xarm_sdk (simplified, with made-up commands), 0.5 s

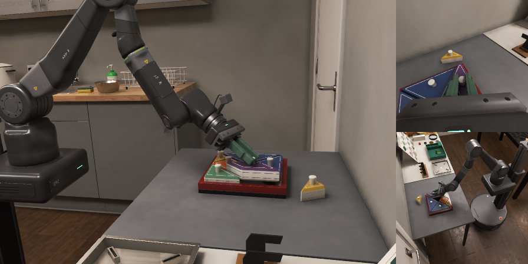R 729 -38 91, 74 -36 -57, -43 -90 0, 17. Base. Camera 770 -895 387, -20 95 -25, 98 19 -5
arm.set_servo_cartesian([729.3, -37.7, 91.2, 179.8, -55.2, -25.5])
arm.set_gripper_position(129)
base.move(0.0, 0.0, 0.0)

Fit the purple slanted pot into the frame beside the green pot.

arm.set_servo_cartesian([729.1, -37.8, 77.9, 179.9, -55.2, -25.5])
arm.set_gripper_position(0)
base.move(-0.1, 0.0, 0.0)
